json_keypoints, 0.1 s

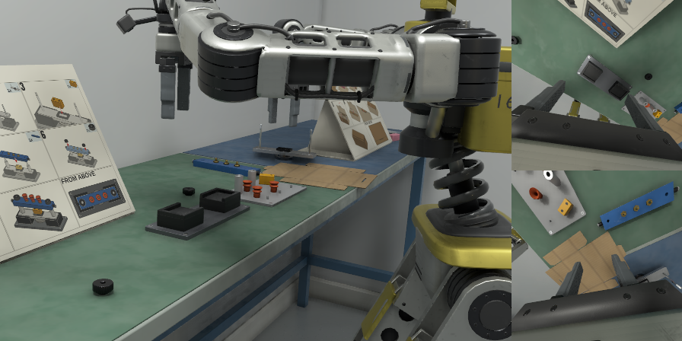R 295 -412 140, 0 0 -100, 80 -60 0, 54. L 464 37 210, 0 0 -100, 0 -100 0, 110. Base. Camera 255 1020 331, 7 -97 -22, -100 -8 5
{"right": {"points": [295.0, -411.5, 259.9, 265.5, -389.7, 139.8, 324.2, -434.3, 139.9]}, "left": {"points": [464.1, 37.5, 329.9, 463.9, -27.6, 209.9, 463.8, 102.4, 209.8]}, "base": [0.0, 0.0, 0.000]}

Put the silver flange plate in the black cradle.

{"right": {"points": [293.8, -441.9, 253.0, 268.4, -415.4, 133.0, 318.9, -469.1, 133.1]}, "left": {"points": [463.9, 37.4, 329.9, 463.9, -27.6, 209.9, 463.8, 102.4, 209.9]}, "base": [-0.1, 0.0, 0.000]}
